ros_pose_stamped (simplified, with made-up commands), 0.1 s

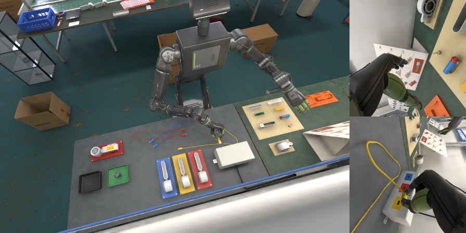R 511 -25 82, 72 1 -69, -1 100 0, 3, tips 15 34 124, 16 59 125, 7 45 63, -10 43 56, -22 41 51. L 451 494 163, 6 73 -68, -100 9 1, 96, tips 15 12 123, 21 -106 124, 4 -106 125, -13 -107 122, -28 -104 102. Base. Camera 821 -311 1043, -49 5 -87, 23 97 -7
right_pose: {position: {x: 0.5112, y: -0.0253, z: 0.0820}, orientation: {x: -0.003, y: 0.921, z: 0.002, w: 0.391}}
right_gripper: {position: 0.0032}
right_thumb: {thumb_x: 0.0147, thumb_y: 0.0339, thumb_z: 0.1244}
right_index: {index_x: 0.0157, index_y: 0.0592, index_z: 0.1253}
right_middle: {middle_x: 0.0065, middle_y: 0.0451, middle_z: 0.0629}
right_ring: {ring_x: -0.0099, ring_y: 0.0427, ring_z: 0.0557}
right_little: {little_x: -0.0221, little_y: 0.0413, little_z: 0.0508}
left_pose: {position: {x: 0.4508, y: 0.4936, z: 0.1632}, orientation: {x: -0.616, y: 0.678, z: 0.273, w: 0.293}}
left_gripper: {position: 0.0960}
left_thumb: {thumb_x: 0.0151, thumb_y: 0.0120, thumb_z: 0.1231}
left_index: {index_x: 0.0211, index_y: -0.1057, index_z: 0.1242}
left_middle: {middle_x: 0.0040, middle_y: -0.1062, middle_z: 0.1253}
left_ring: {ring_x: -0.0126, ring_y: -0.1069, ring_z: 0.1215}
left_little: {little_x: -0.0281, little_y: -0.1044, little_z: 0.1022}
base: {forward: 0.0000, left: 0.0000, turn_left: 0.000}

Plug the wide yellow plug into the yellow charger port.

right_pose: {position: {x: 0.5125, y: -0.0249, z: 0.0800}, orientation: {x: -0.004, y: 0.921, z: 0.004, w: 0.391}}
right_gripper: {position: 0.0000}
right_thumb: {thumb_x: 0.0157, thumb_y: 0.0439, thumb_z: 0.1214}
right_index: {index_x: 0.0167, index_y: 0.0502, index_z: 0.1223}
right_middle: {middle_x: 0.0065, middle_y: 0.0451, middle_z: 0.0627}
right_ring: {ring_x: -0.0100, ring_y: 0.0428, ring_z: 0.0554}
right_little: {little_x: -0.0221, little_y: 0.0423, little_z: 0.0507}
left_pose: {position: {x: 0.4508, y: 0.4937, z: 0.1632}, orientation: {x: -0.616, y: 0.678, z: 0.273, w: 0.293}}
